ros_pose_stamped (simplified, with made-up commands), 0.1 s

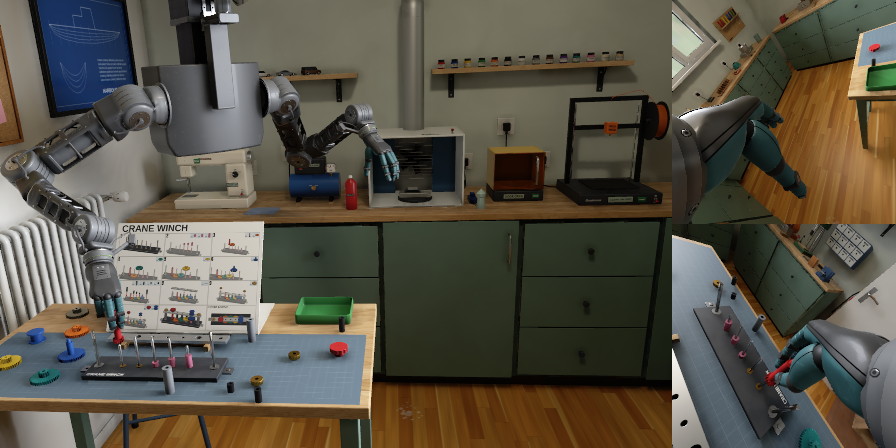R 404 -478 124, 0 0 -100, 97 -24 0, 5, tips 14 36 124, 23 56 125, 6 57 125, -10 43 55. L 303 439 309, 0 0 -100, -100 0 0, 96, tips 15 12 123, 21 -106 124, 4 -106 125, -13 -107 122. Base. Camera 1612 -774 660, -76 59 -28, 63 78 -5
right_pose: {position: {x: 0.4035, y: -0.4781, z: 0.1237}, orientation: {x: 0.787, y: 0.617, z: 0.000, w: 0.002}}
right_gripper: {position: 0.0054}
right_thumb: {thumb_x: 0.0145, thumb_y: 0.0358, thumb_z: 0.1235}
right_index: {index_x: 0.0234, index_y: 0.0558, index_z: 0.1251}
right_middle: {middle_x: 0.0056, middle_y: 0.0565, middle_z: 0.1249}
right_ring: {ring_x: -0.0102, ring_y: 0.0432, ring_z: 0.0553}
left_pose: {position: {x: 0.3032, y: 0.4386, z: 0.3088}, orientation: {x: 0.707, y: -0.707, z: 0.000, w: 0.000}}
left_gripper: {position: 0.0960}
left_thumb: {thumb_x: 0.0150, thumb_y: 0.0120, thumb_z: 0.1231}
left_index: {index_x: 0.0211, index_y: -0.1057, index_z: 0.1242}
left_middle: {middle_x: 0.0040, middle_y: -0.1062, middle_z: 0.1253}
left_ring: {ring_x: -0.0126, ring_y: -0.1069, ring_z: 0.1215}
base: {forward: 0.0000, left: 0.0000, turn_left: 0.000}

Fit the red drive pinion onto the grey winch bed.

right_pose: {position: {x: 0.4033, y: -0.4788, z: 0.1182}, orientation: {x: 0.786, y: 0.617, z: 0.027, w: 0.017}}
right_gripper: {position: 0.0000}
right_thumb: {thumb_x: 0.0136, thumb_y: 0.0428, thumb_z: 0.1215}
right_index: {index_x: 0.0233, index_y: 0.0528, index_z: 0.1241}
right_middle: {middle_x: 0.0056, middle_y: 0.0524, middle_z: 0.1238}
right_ring: {ring_x: -0.0102, ring_y: 0.0428, ring_z: 0.0557}
left_pose: {position: {x: 0.3029, y: 0.4387, z: 0.3088}, orientation: {x: 0.707, y: -0.707, z: 0.000, w: 0.000}}
base: {forward: 0.0001, left: 0.0001, turn_left: 0.000}
